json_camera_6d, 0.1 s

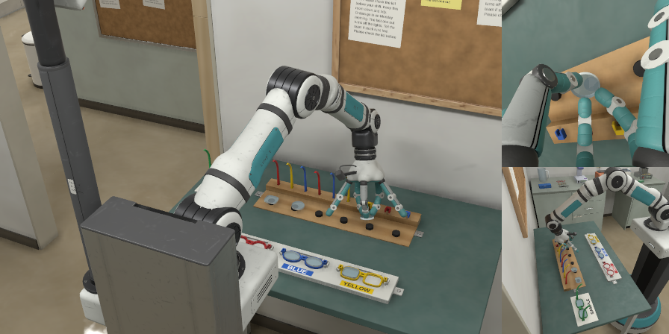R 322 125 1761, 6 99 15, 31 -16 94, 23, tips 0 -19 145, 100 -33 140, 13 16 146, -12 15 146, -101 -33 139. Base. Camera 1146, -5 -83 -55
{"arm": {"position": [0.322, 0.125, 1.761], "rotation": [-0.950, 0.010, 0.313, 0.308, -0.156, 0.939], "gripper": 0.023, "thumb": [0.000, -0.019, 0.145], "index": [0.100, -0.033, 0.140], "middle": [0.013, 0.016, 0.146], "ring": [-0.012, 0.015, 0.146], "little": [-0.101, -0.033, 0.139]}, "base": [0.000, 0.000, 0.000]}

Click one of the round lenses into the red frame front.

{"arm": {"position": [0.320, 0.127, 1.757], "rotation": [-0.949, 0.003, 0.315, 0.310, -0.161, 0.937], "gripper": 0.008, "thumb": [0.000, -0.011, 0.141], "index": [0.100, -0.033, 0.140], "middle": [0.007, 0.009, 0.143], "ring": [-0.007, 0.010, 0.142], "little": [-0.101, -0.033, 0.139]}, "base": [0.000, 0.000, 0.000]}
